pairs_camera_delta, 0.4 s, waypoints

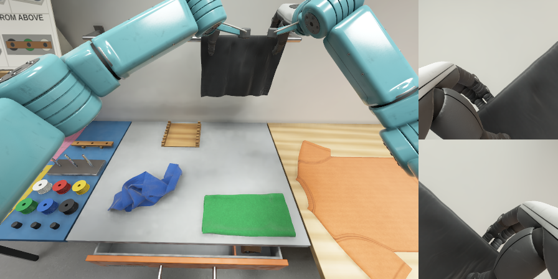R 200 -299 495, 1 17 98, 0 -98 17, 45, tips 15 17 124, 21 77 125, 4 77 125. L 7 -300 496, 1 17 98, -1 98 -17, 46, tips 15 -16 124, 21 -77 125, 4 -77 125. Base. Head 0 45. Camera 1292, 0 -71 -71

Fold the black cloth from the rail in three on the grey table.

R: position x=+0 y=+3 z=+3 thumb thumb_x=+0 thumb_y=+0 thumb_z=+0 | L: position x=+0 y=+3 z=+3 grip=-1 thumb thumb_x=+0 thumb_y=+0 thumb_z=+0 index index_x=+0 index_y=+0 index_z=+0 | base forward=+0 left=+0 turn_left=+0.0 | head pan=+0.1 tilt=+0.0
